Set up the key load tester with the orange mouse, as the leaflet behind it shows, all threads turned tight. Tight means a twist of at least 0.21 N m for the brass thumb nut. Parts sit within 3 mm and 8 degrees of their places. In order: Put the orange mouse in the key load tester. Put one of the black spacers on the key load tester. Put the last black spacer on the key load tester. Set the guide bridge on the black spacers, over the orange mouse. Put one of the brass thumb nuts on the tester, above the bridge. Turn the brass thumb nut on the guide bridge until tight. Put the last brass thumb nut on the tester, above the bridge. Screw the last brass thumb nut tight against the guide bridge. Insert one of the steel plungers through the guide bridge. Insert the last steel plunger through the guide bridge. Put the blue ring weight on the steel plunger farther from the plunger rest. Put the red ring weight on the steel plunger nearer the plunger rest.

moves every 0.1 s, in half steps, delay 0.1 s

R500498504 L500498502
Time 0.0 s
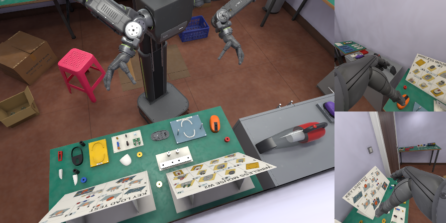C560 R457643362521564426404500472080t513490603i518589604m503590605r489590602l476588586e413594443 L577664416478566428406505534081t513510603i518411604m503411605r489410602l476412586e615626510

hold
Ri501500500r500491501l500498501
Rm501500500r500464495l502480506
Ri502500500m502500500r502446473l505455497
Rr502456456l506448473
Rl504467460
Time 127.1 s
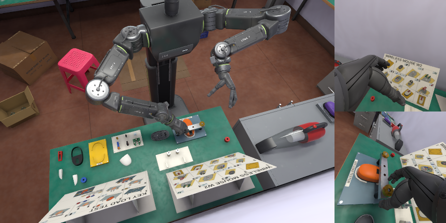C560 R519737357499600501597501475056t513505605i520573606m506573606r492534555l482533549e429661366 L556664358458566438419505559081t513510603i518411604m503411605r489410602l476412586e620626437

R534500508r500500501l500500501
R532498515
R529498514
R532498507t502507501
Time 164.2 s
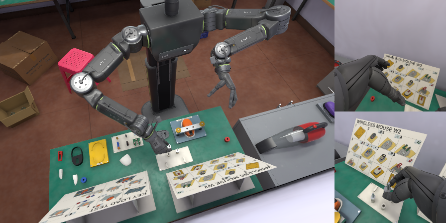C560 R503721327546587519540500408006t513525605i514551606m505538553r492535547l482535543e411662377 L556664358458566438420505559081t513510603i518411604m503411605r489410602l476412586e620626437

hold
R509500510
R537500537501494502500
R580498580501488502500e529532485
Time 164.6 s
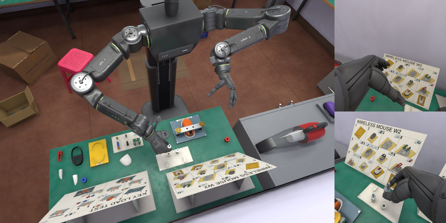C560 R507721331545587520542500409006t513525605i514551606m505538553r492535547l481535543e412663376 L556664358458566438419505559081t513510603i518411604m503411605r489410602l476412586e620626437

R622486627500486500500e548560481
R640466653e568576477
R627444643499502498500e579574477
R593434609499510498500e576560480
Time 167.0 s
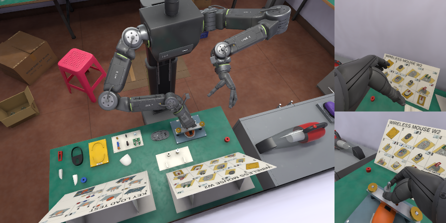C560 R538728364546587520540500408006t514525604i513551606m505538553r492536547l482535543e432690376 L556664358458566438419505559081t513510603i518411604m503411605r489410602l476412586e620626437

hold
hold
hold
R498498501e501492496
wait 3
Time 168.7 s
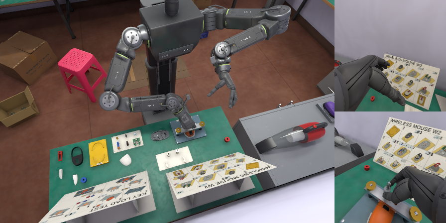C560 R538731363542589517540499408006t514525604i513551606m505538553r492536547l482535543e433690375 L556664358458566438419505559081t513510603i518411604m503411605r489410602l476412586e620626437

R499508503
R501510502
R501510502
R499510503
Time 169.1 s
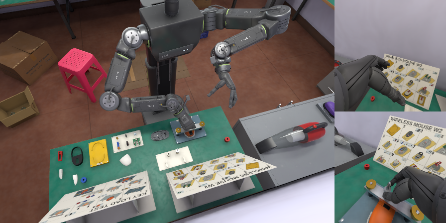C560 R538733363543589517540499408006t514525604i513551606m505538553r492536547l482535543e434691376 L556664358458566438419505559081t513510603i518411604m503411605r489410602l476412586e620626437

R499510503
R499510503
R499510503
R500510500
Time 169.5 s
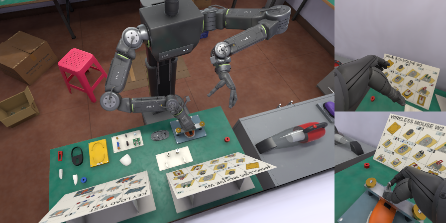C560 R538736363542589517540499408006t514525604i513551606m505538553r492536547l482535543e434692377 L556664358458566438419505559081t513510603i518411604m503411605r489410602l476412586e620626437

R500508500
hold
R499502503
hold
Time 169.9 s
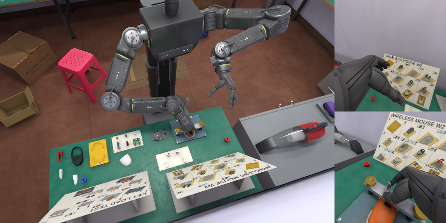C560 R538737363543589517540499408006t514525604i513551606m505538553r492536547l482535543e434693377 L556664358458566438419505559081t513510603i518411604m503411605r489410602l476412586e620626437

hold
hold
Rt500505499i501495499
Rt500499500i500499500
Ri500501500
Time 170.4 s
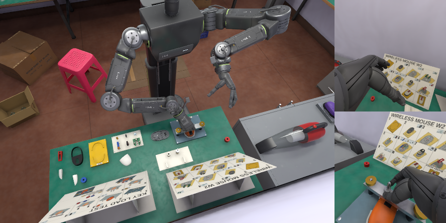C560 R538737363543589517540499408008t513524604i513552606m505538553r492536547l482535543e434693377 L556664358458566438419505559081t513510603i518411604m503411605r489410602l476412586e620626437

Rt500498500i500501500
Rt500498500i500502500
Rt500497500i499503500
Rt500492500i500509499m500499504r500500501l500499502
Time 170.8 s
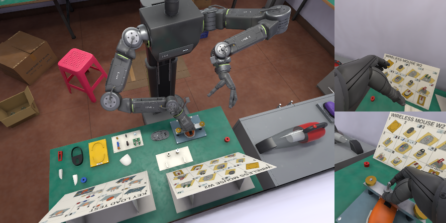C560 R538737363542589517540499408011t513522604i513554606m505538553r492536547l482535543e434693377 L556664358458566438419505559081t513510603i518411604m503411605r489410602l476412586e620626437

Ri500509499r500498505l501498503
Rt500496500m500499507r500499504l501498504
Rt499499500m500500505
Rm500500505r500500502
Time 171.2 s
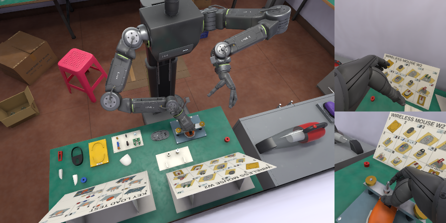C560 R538737363543589517540499408021t513516604i513563605m505536560r492535551l482533547e434693377 L556664358458566438419505559081t513510603i518411604m503411605r489410602l476412586e620626437

Rl500500501
Rl500500501
Rr500500502l500500501
R501496502l500500501
Rl500500501
Rr500500501l500500501
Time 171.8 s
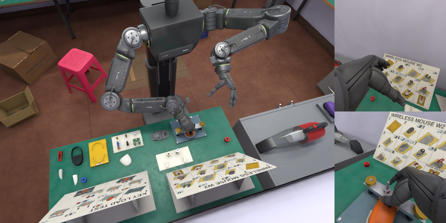C560 R538737363542589517540499408021t512516604i513563605m505537562r492534554l482533548e434693377 L556664358458566438419505559081t513510603i518411604m503411605r489410602l476412586e620626437

R499498503l500500502
Rr500499501
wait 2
R489478497
R478460490
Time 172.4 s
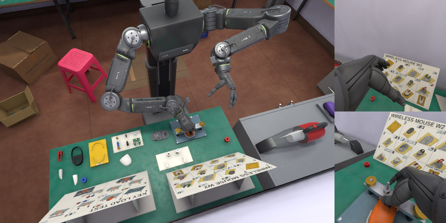C560 R537736363543589517540499408021t512516604i513563605m505537562r492534555l482533550e433692377 L556664358458566438419505559081t513510603i518411604m503411605r489410602l476412586e620626437

R461452468498500501500
R447460445499500503500e455448489
R436478422499500504500e451444492
R429498409499500504500e455448497
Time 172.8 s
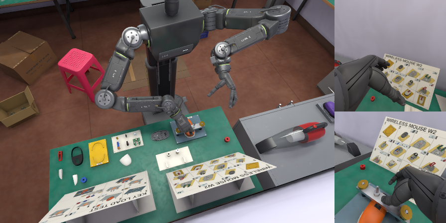C560 R530729356542589517540499408021t512516604i513563605m505537562r492534555l482533550e425684375 L556664358458566438420505559081t513510603i518411604m503411605r489410602l476412586e620626437

R427514401499500504500
R427524401497500505500
R433526406497502505500
R441526418497502505500
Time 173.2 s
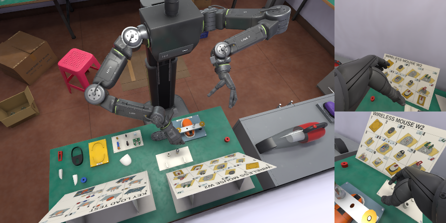C560 R517732337539591517540499408021t512516604i513563605m505537562r492534555l482533550e419677376 L556664358458566438419505559081t513510603i518411604m503411605r489410602l476412586e620626437

R463516449
R483506478
hold
hold
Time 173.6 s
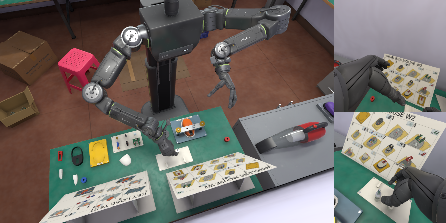C560 R510735328538591516540499408021t512516604i513563605m505537562r492534555l482533550e419676376 L556664358458566438419505559081t513510603i518411604m503411605r489410602l476412586e620626437

hold
hold
hold
R501500504
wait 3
R511522507
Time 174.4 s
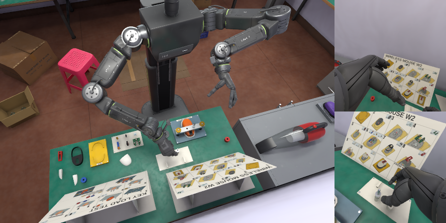C560 R510735328538591515539499408021t512516604i513563605m505537562r492534555l482533550e419676376 L556664358458566438419505559081t513510603i518411604m503411605r489410602l476412586e619626437

R521544512502498499500
R524552516
R521544512500500500500
R514532510
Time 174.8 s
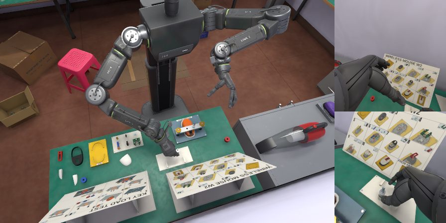C560 R514742330538591517540500408021t512516604i513563605m505537562r492534555l482533550e423681375 L556664358458566438419505559081t513510603i518411604m503411605r489410602l476412586e620626437

R508520506
R504510505
R503504503
hold
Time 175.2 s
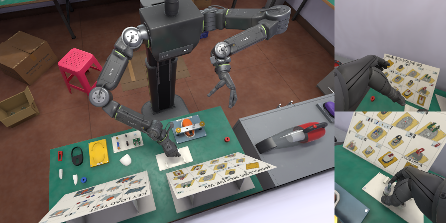C560 R515746331538591516540500408021t512516604i513563605m505537562r492534555l482533550e424683376 L556664358458566438419505559081t513510603i518411604m503411605r489410602l476412586e619626437

R501500502
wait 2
Rt500505500i499496500
hold
Rt500505500i500496500
